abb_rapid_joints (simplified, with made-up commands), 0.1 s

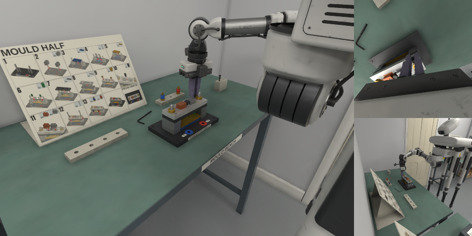R joints 86 103 -89 124 -79 84 50, 607 -162 98, 1 0 -100, -23 -97 0, 9. Torso joints 673. Base. Camera 137 403 418, 60 -62 -51, -70 -71 4
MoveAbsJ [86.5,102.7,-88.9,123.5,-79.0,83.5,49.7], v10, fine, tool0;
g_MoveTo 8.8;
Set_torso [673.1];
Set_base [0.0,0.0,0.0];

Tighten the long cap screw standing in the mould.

MoveAbsJ [87.0,104.8,-90.2,123.7,-78.1,81.4,73.2], v100, fine, tool0;
g_MoveTo 0.0;
Set_base [0.1,0.0,0.0];
